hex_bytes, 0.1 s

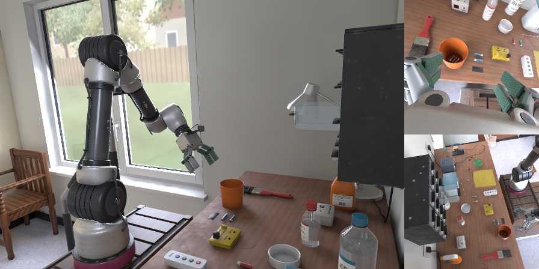R -7 348 1059, 50 76 -42, -60 -4 -80, 112. Camera 1395, -1 21 98, 100 5 0

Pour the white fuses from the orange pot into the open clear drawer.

7AF79C8518567F37D4002
